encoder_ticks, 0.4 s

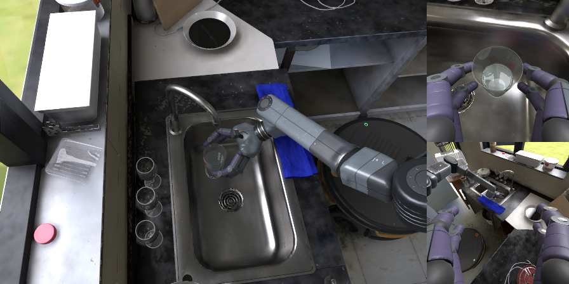R joints 71 49 -22 112 123 -92 74, 532 -91 1242, 2 83 -56, 100 -3 -1, 151, tips 22 -87 176, 22 87 176, -22 87 176, -22 -87 176. L joints 51 83 -80 102 -158 63 13, 577 604 654, 46 62 -64, 80 -60 0, 88, tips 22 53 176, 22 -54 176, -22 -53 176, -22 53 176. Torso joints 505. Camera 346 944 1590, 26 -37 -89, -79 -61 2
2854,2607,1795,3318,3442,1007,2887,151,22,-87,176,22,87,176,-22,87,176,-22,-87,176,2632,2988,1137,3214,245,2761,2197,88,22,53,176,22,-54,176,-22,-53,176,-22,53,176,505

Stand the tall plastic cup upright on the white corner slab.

2854,2607,1795,3317,3442,1007,2887,151,22,-87,176,22,87,176,-22,87,176,-22,-87,176,2631,2988,1137,3213,246,2759,2197,78,22,46,176,22,-46,176,-22,-45,176,-22,45,176,505
